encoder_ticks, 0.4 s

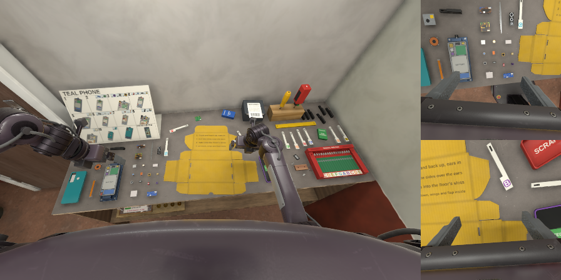R joints 8 2 -5 81 -22 -73 28, 536 -157 888, 24 9 -97, -1 -100 -10, 110. L joints -9 86 -8 115 -64 -9 109, 393 381 1044, 18 -11 -98, -6 -99 10, 110. Torso joints 915. Base. Head 0 57. Camera 125 3 1612, 54 0 -84, 0 -100 0
2140,2066,1996,2964,1795,1222,2365,110,1951,3032,1957,3357,1318,1950,3288,110,915,0,0,2048,2048,2700

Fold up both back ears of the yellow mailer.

2140,2066,1997,2965,1795,1221,2365,110,1985,2859,1953,3297,1398,1841,3153,110,915,0,0,2048,2049,2700
